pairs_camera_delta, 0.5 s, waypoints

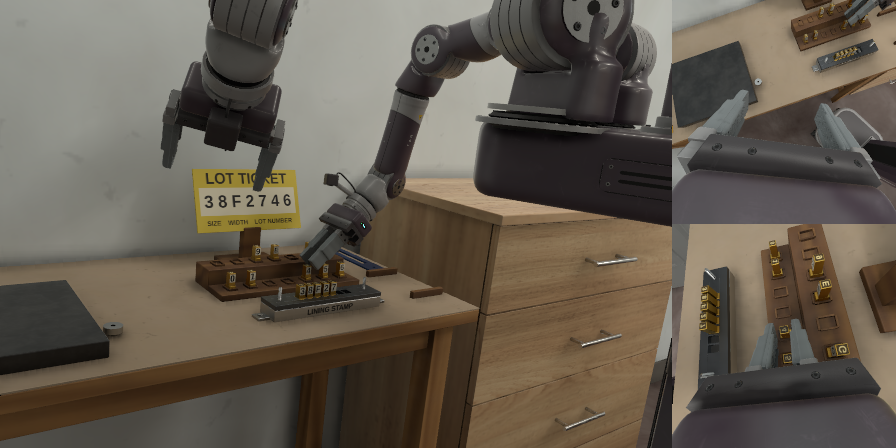R -46 67 1172, -66 70 -27, -57 -23 79, 22. L -139 -69 698, -30 56 77, 95 24 20, 94. Base. Camera 1147, 10 -97 -21

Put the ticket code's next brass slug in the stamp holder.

R: position x=-2 y=+12 z=+2 rotation rx=+0.0 ry=-0.3 rz=-0.5 | L: position x=+0 y=+0 z=+0 rotation rx=+0.0 ry=+0.0 rz=+0.0 | base forward=+0 left=+0 turn_left=+0.0
